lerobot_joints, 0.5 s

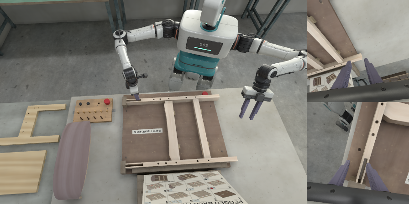R joints 83 65 -81 99 -87 96 -81, 433 -347 906, -10 5 -99, 89 45 -7, 54. L joints 120 69 -101 122 -97 83 -121, 484 309 1058, 50 5 -87, -10 99 0, 43. Torso joints 343. Base. Camera 982 -70 1911, -46 -13 -88, -28 96 0
{"right_j1.pos": 82.6, "right_j2.pos": 64.6, "right_j3.pos": -81.2, "right_j4.pos": 99.4, "right_j5.pos": -87.4, "right_j6.pos": 95.6, "right_j7.pos": -81.5, "right_grip.pos": 42, "left_j1.pos": 120.3, "left_j2.pos": 68.8, "left_j3.pos": -101.3, "left_j4.pos": 122.0, "left_j5.pos": -97.4, "left_j6.pos": 82.8, "left_j7.pos": -120.9, "left_grip.pos": 33, "t1.pos": 343.4, "forward.pos": 0.0, "left.pos": 0.0, "turn_left.pos": 0.0}

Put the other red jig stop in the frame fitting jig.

{"right_j1.pos": 83.2, "right_j2.pos": 66.0, "right_j3.pos": -81.7, "right_j4.pos": 76.3, "right_j5.pos": -91.8, "right_j6.pos": 92.9, "right_j7.pos": -82.4, "right_grip.pos": 42, "left_j1.pos": 120.7, "left_j2.pos": 68.6, "left_j3.pos": -101.0, "left_j4.pos": 121.7, "left_j5.pos": -96.9, "left_j6.pos": 83.3, "left_j7.pos": -121.1, "left_grip.pos": 33, "t1.pos": 339.5, "forward.pos": 0.0, "left.pos": 0.0, "turn_left.pos": 0.0}
